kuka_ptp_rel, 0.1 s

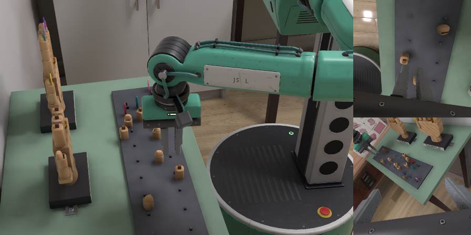R joints 89 44 -74 133 -104 50 -126, 456 9 262, 31 77 -55, 75 -56 -36, 110. L joints -25 93 23 110 92 -87 -69, 454 535 90, 0 1 -100, 100 -1 0, 14. Torso joints 548. Base. Camera 515 1314 787, -7 -78 -62, -100 9 0

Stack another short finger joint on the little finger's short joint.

R: PTP_REL {A1 -0.04, A2 0.05, A3 -0.01, A4 0.00, A5 0.01, A6 -0.04, A7 -0.06}
L: PTP_REL {A1 -0.29, A2 -0.57, A3 -0.37, A4 0.45, A5 -0.76, A6 0.38, A7 0.24}
